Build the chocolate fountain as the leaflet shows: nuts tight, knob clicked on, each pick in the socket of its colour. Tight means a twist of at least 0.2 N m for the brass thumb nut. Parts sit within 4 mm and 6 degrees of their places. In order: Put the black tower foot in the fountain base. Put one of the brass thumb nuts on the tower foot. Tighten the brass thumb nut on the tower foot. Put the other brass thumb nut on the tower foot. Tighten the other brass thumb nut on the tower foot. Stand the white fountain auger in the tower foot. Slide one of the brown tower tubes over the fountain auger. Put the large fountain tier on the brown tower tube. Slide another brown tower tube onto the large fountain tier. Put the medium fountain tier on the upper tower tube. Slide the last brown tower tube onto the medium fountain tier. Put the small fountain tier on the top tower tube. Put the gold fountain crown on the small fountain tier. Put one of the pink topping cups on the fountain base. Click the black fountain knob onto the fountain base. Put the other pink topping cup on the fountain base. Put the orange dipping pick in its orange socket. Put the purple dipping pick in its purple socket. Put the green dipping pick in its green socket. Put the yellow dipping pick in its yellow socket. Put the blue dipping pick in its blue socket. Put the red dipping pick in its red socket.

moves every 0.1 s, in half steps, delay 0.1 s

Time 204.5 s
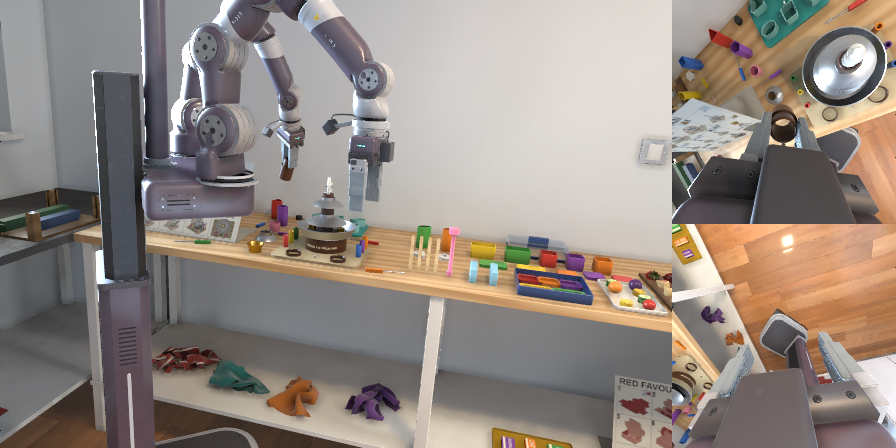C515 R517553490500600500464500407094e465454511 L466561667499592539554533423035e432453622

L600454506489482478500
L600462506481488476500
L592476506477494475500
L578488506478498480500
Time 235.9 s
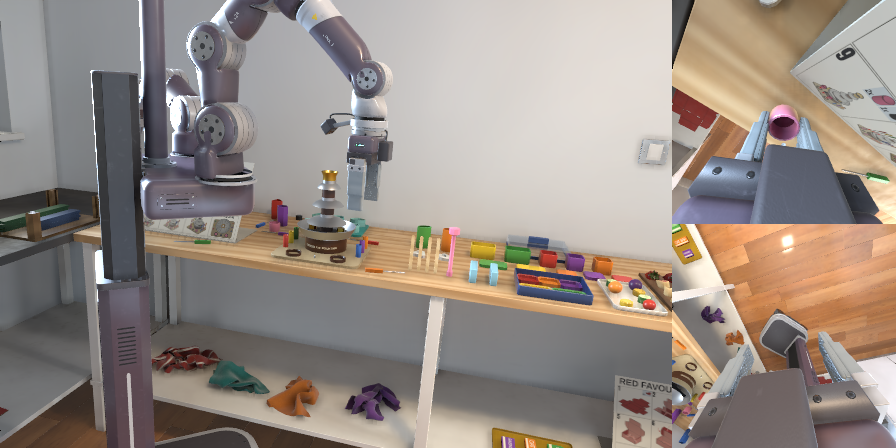C515 R516553491501600500464500407094e465455511 L324624690500600501597500523041e354511658

L611484467498528498500
L615488467498528498500
L615490467500528498500
L613490467500528498500
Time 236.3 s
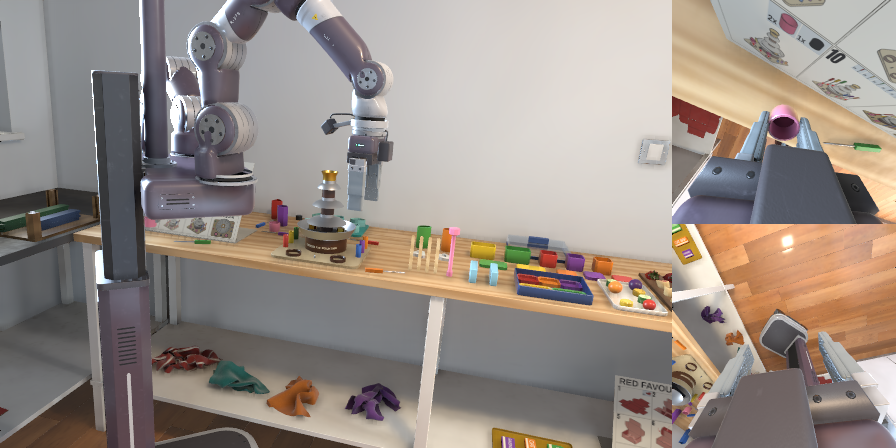C515 R516553491501600500464500407094e465455511 L345621684499600500600501505041e364500660

L613492467500528498500
L615492465498528500500
L615494465498528500500e576484506
Re502496498 L613494465500528498500e584490488
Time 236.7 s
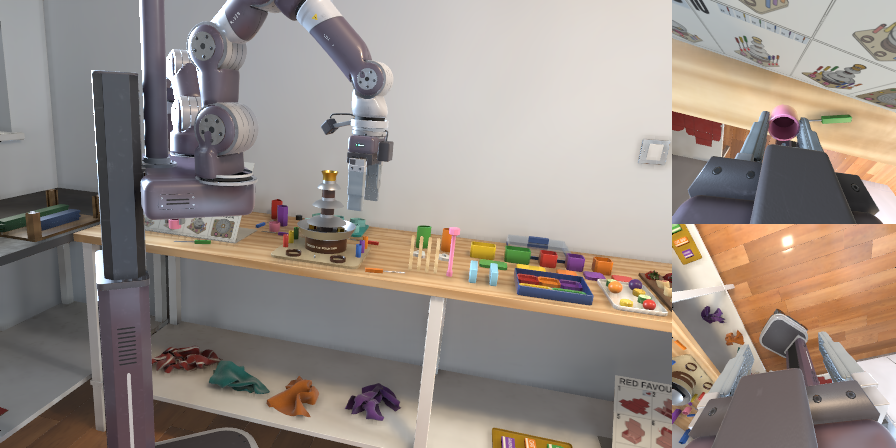C515 R516553491501600500464500407094e465455511 L372619676499600500598501482041e378494662

Re506494498 L613494463500528498500e589494478
L613494463500528500500e592492482
Re500500500 L613496465498528500500e595496478
Re500498500 L613496467498528500500e597498468
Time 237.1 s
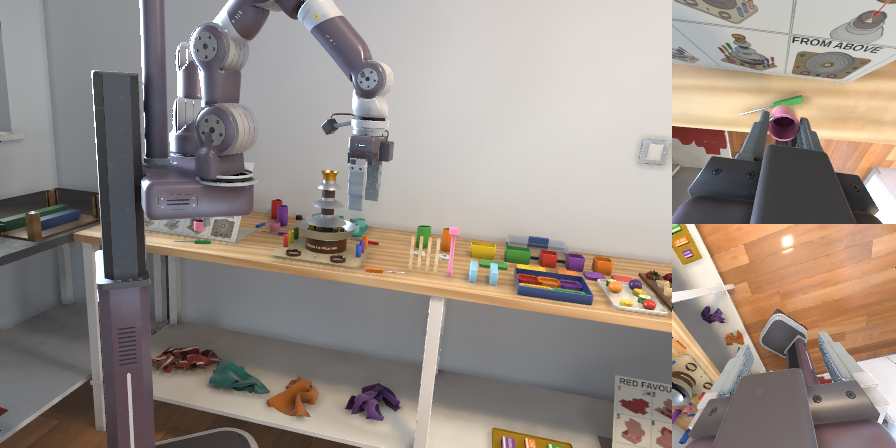C515 R517553491500600500464500407094e466454511 L395618668500600501593500463041e396492659

L613496465500528500500e597498464
Re500500500 L613496465500528500500e595500460
Re500498500 L611496467500528500500e591502452
Re502496500 L613496469500528500500e583502444
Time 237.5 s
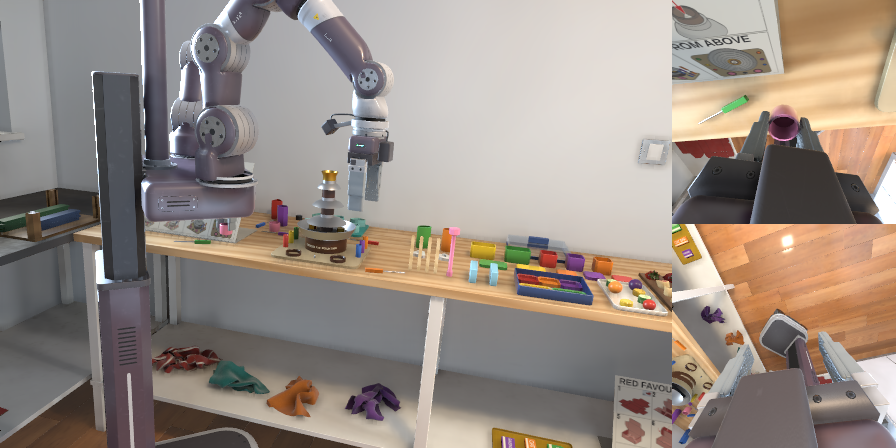C515 R517553491500600500464500407094e466454511 L418618661500600501583500445041e416492653

L613496469500528500500e579504442
Re500500500 L613498469500528502500e575506444
Re500498500 L615498469500528500500e571508450
L617500467500528498500
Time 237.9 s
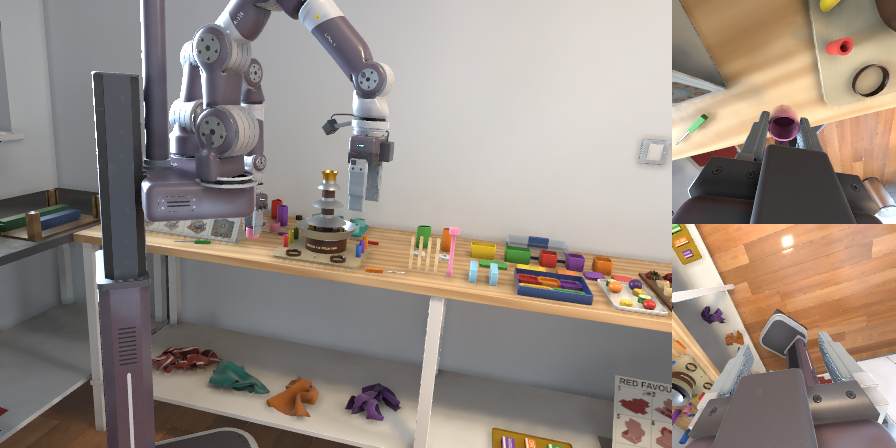C515 R517553491500600500464500407094e466454511 L439618655500600500572501431041e433492643

L613502465498528498500
L603504470498526498500
L589506474498522498500
L564512481498516498500
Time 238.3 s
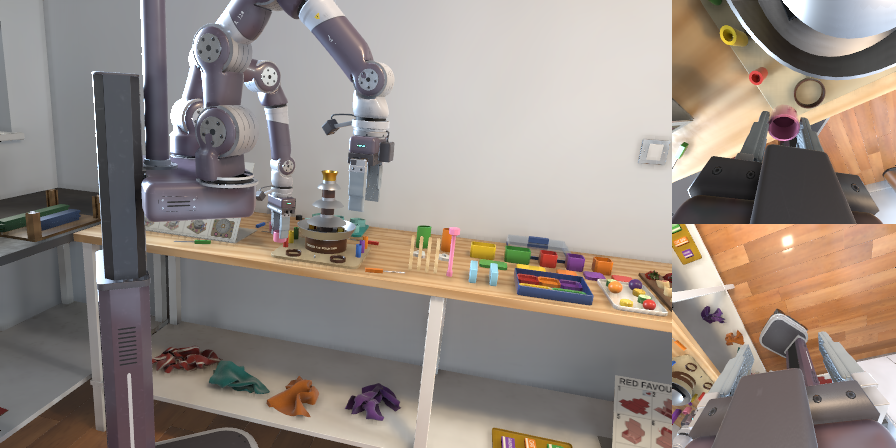C515 R517554491500600500464500407094e466454510 L464618647499600501555501417041e447495635

L540514489500510498500
L520516494500506498500
L506512498
L500506500
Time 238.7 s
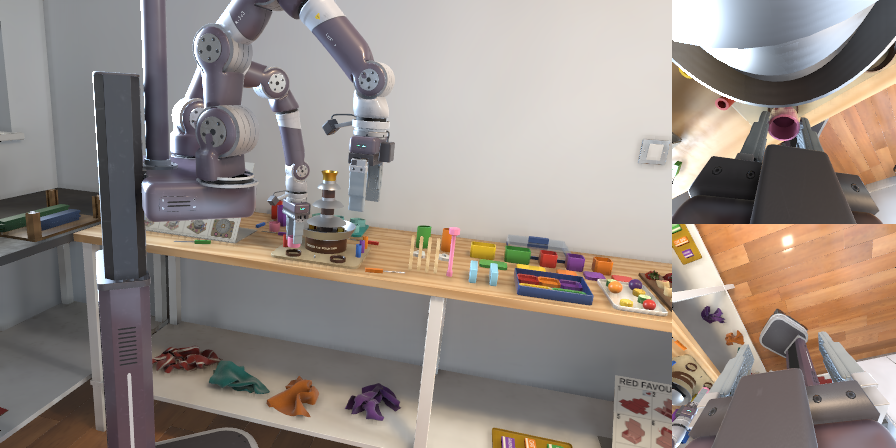C515 R517554490500600500464500407094e466454510 L474621644499600500548501412041e453499632

hold
hold
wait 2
L496500500
L496500502
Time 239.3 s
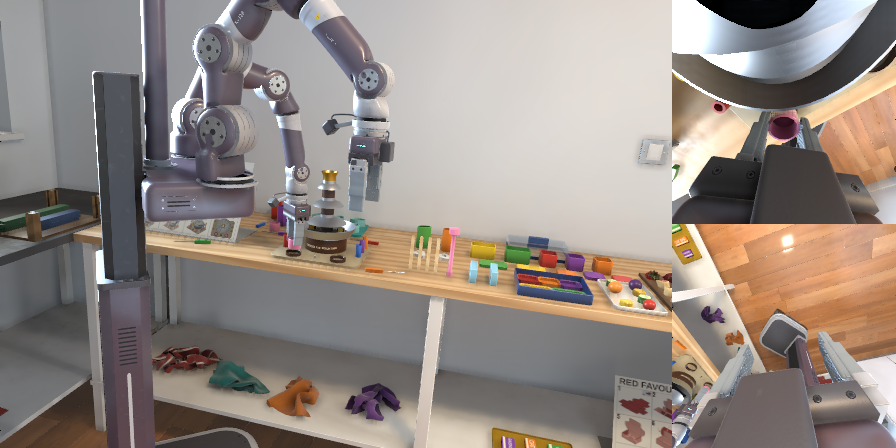C515 R517553490500600500464500407094e466454510 L474622644500600500548500412041e453500633

hold
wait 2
L496500500
L496504500498500498500
L494508500496500498500
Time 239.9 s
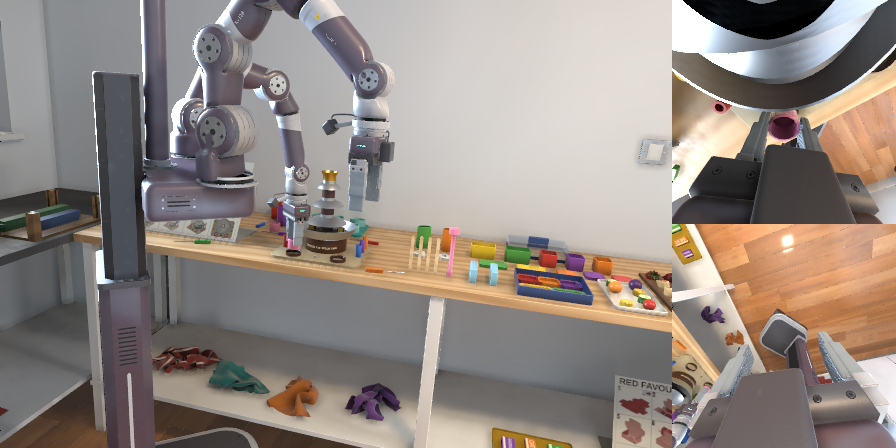C515 R517553491500600500464500407094e466454510 L474622645500600500548500412041e453500633

L494510500
L496510500
L498510500
L498510500
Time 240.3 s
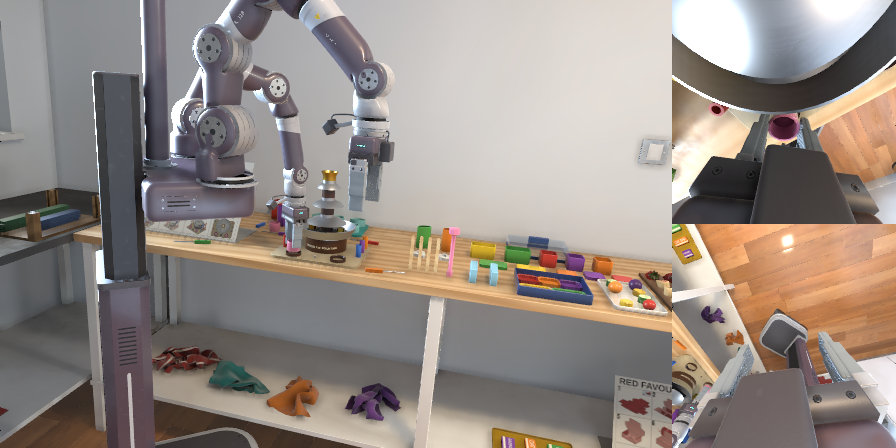C515 R517553491500600500464500407094e466454510 L473625645500600498548499412041e453502634

L498510500
L498510500
L498508500
L496506498
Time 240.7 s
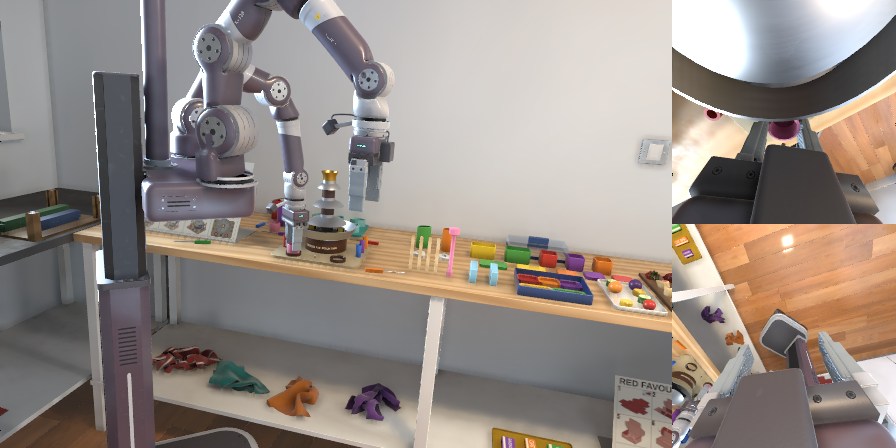C515 R517553491500600500464500407094e466454510 L473627645500600499548499412041e454504635

hold
L498500498
L498500498498500500500
hold
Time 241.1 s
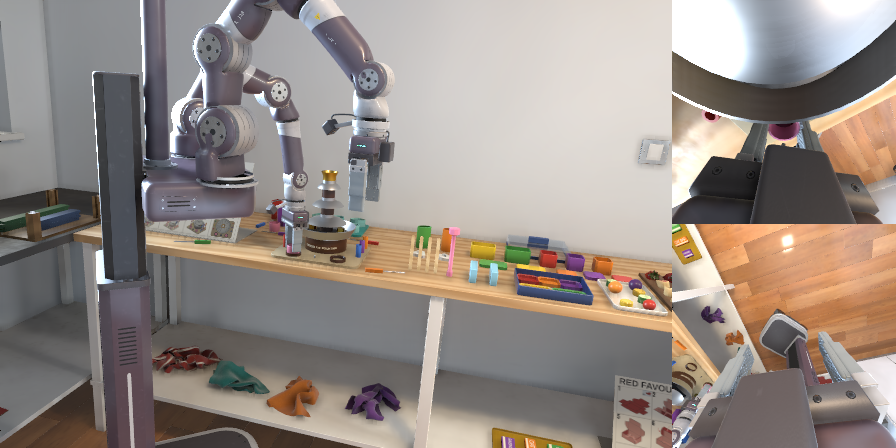C515 R517553491500600500464500407094e466454510 L473628645501600499548499412041e454505635

hold
L498500498500500500512
hold
hold
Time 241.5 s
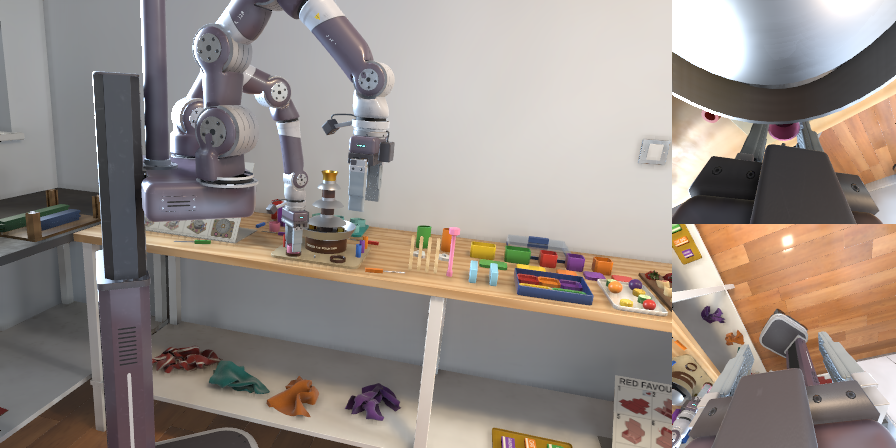C515 R517553491500600500464500407094e466454510 L473628645501600499548499412043e454505635

L498498500
hold
hold
L498488500
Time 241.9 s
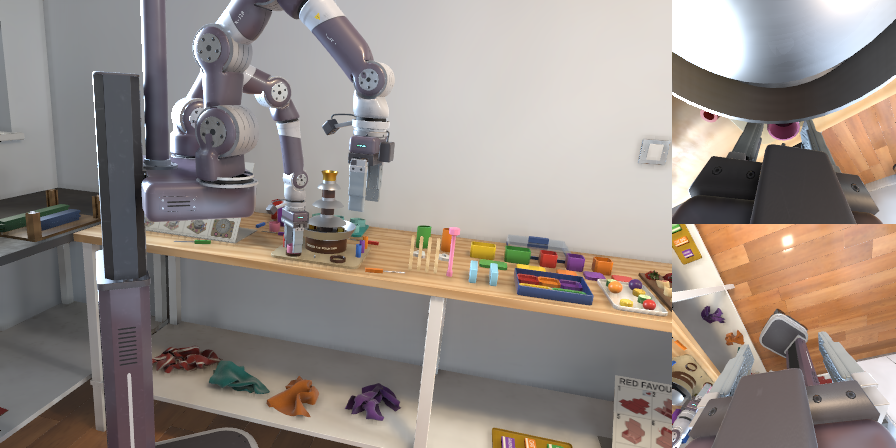C515 R517553491500600500464500407094e466454510 L473628644500600499548499412053e454505635

L498474502
L494458504500496500500
L486444510500490500500
L472428521500484500500
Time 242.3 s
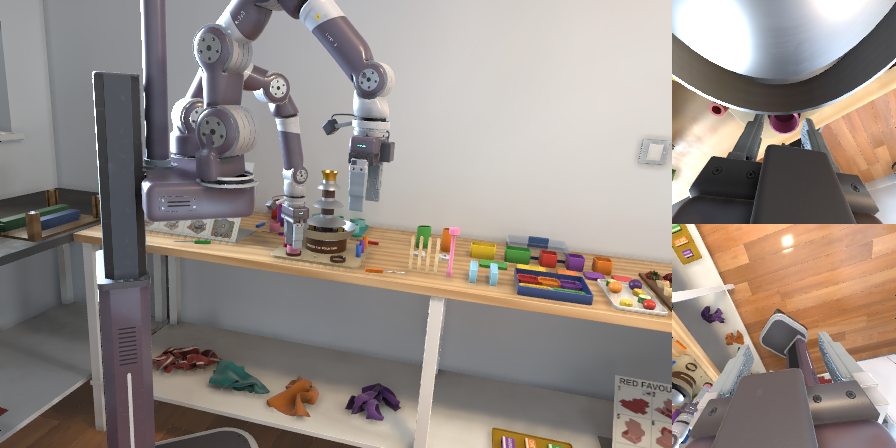C515 R517554491500600500464500407094e466454510 L473623645501600499549498413053e453500634

L457418533500478500500
L449414539500474502500
L447416541500474502500
L445416543500474502500
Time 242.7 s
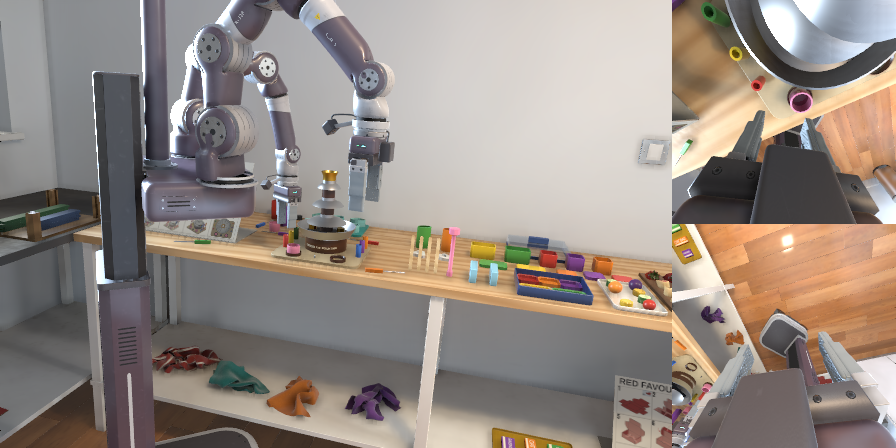C515 R517553491500600500464500407094e466454510 L466607651501600499561498421053e443486635

L445416543500474502500
L443416543500474502500
L443418543500474502500
Re500498500 L443418545502474502500e452446489
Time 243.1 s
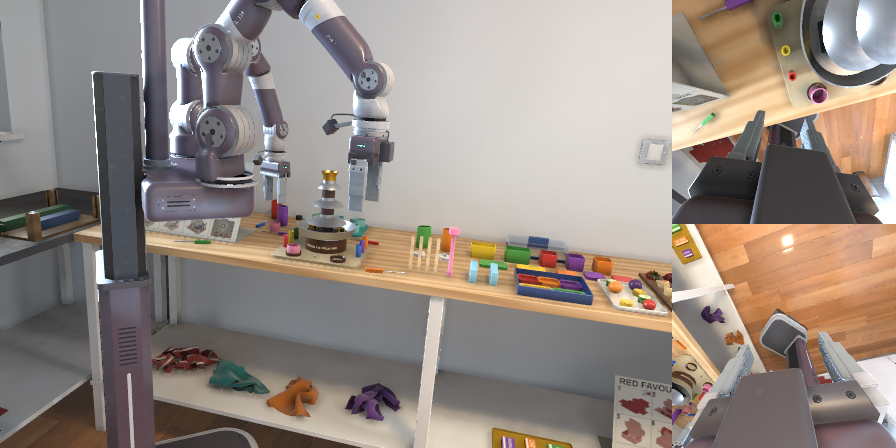C515 R517553491500600500464500407094e466454510 L454590660502600499575498433053e430473633

Re500500500 L443416545502474502500e458446491
Re500502500 L445416543500474502500e462448491
L445418543500474502500
L443418543500474504500
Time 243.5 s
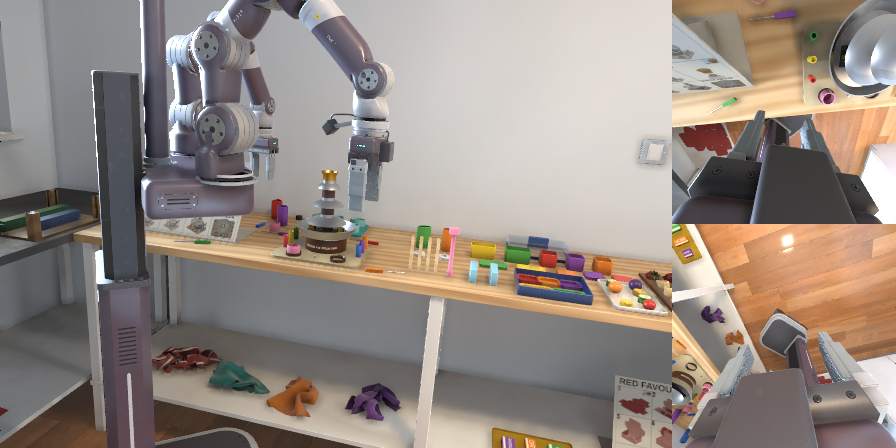C515 R517553490500600500464500407094e466454510 L443572669502600500586498449053e420462631

L447420541500476504500
L457434533500480502500
L469454523500486502500
L484474514
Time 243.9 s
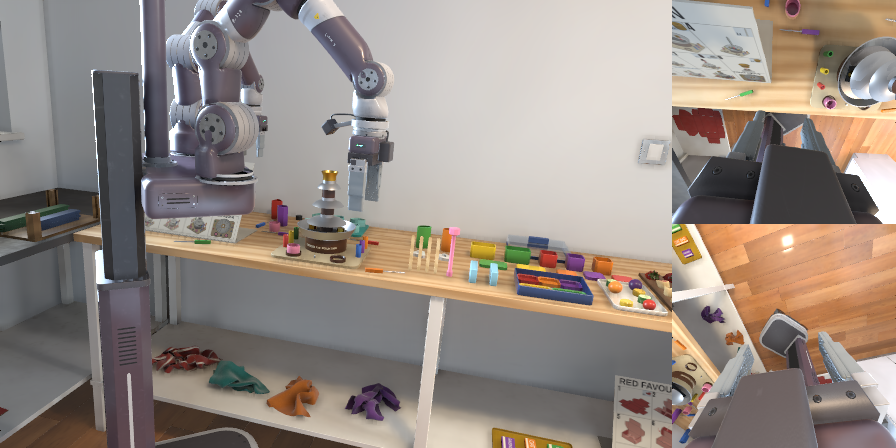C515 R517553491500600500464500407094e466454510 L434558676501600500593499462053e413456627

L494490506
hold
hold
hold
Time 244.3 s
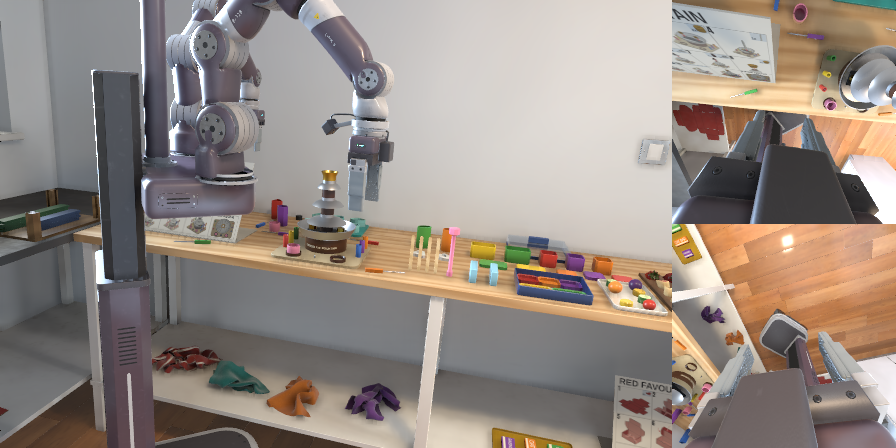C515 R517553491500600500464500407094e466454510 L431553678501600500594500466053e412455626

hold
B499501497
B495505489
B489511477
B483518464
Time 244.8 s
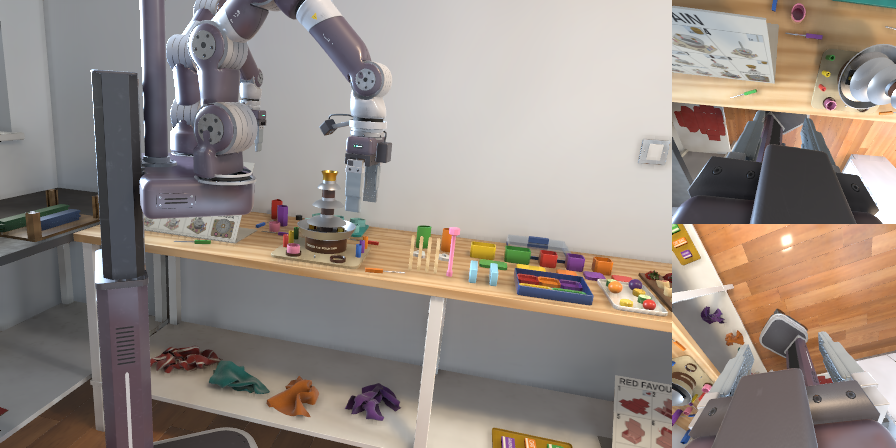C515 R515554489500600500463500407094e464454510 L432554678500600500594500465053e412455627

L490500502500498498500 B478524452
B474529442
L496500502500500500500 B471532434
B468536428
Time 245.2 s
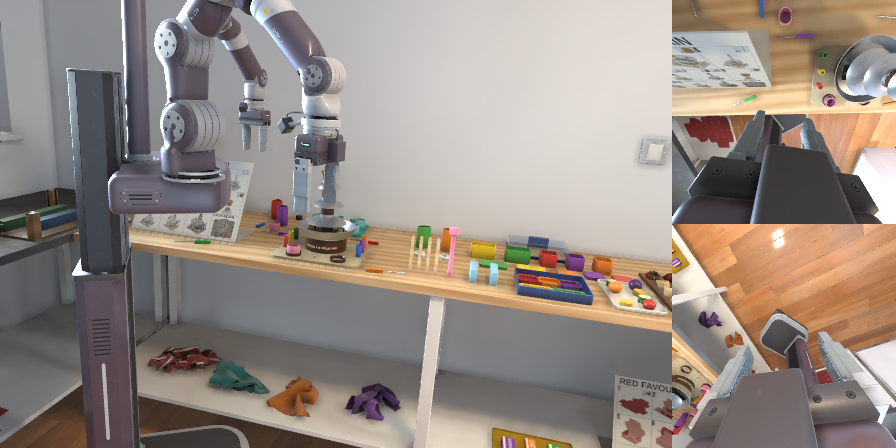C515 R490553480500600500449500414094e446454509 L436554680501600500588499452053e410455631

B466538423
B466540420
B466540420
B466539422
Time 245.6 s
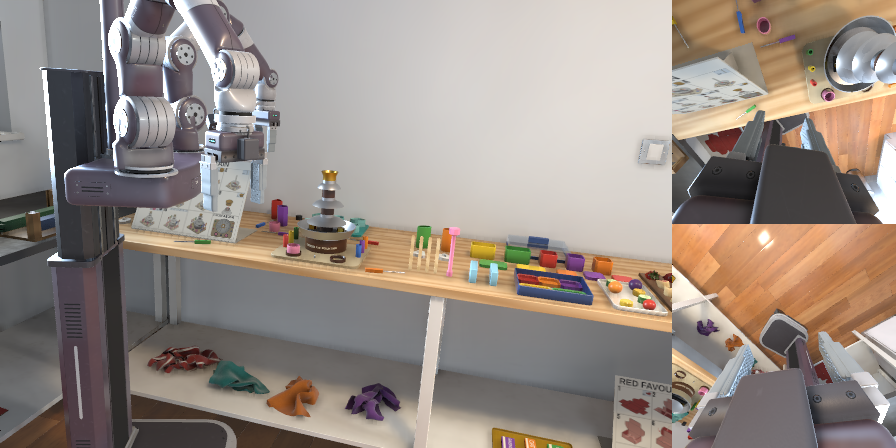C515 R452553474501600500431500428094e417454511 L445553680500600500574500433053e408455638

B468536426
B471533433
B474529441
B477524450
